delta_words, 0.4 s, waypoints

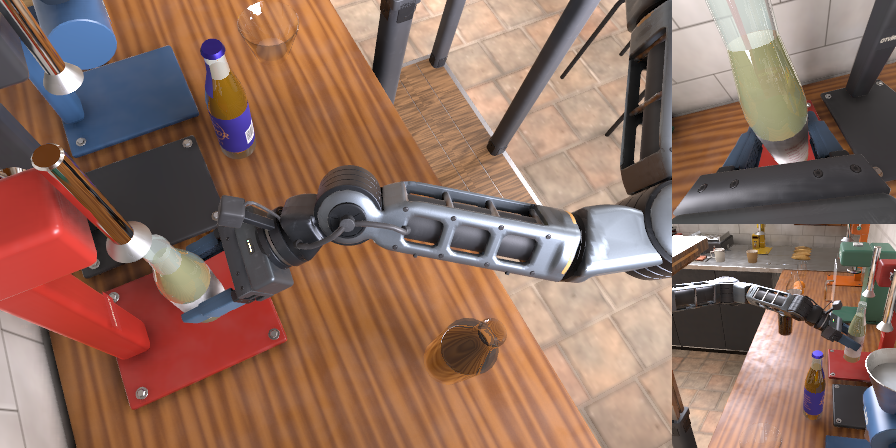R -158 592 169, -84 46 -29, -33 0 94, 60. Camera 706, 3 92 40, 100 -3 0

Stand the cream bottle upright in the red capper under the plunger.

R left 24 down 18 near 9 tipleft 1 close 10
